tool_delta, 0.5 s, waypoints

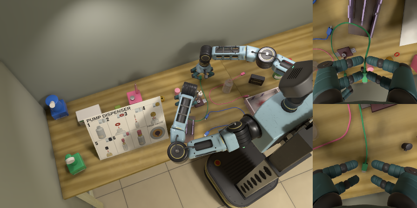R 233 1423 921, 0 100 -4, -100 0 -10, 24, tips 19 -20 109, 19 20 109, -19 20 109, -19 -20 109. L 119 1351 709, -1 98 21, -100 0 -6, 3, tips 19 10 109, 19 -10 109, -19 -11 109, -19 11 109. Base. Camera 1472, -3 89 46, 100 3 0

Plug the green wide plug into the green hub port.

R500500500t500500500i500500500m500500500r500500500 L508503516501503503499t500499500i500501500m500522476r500478476 B500500500
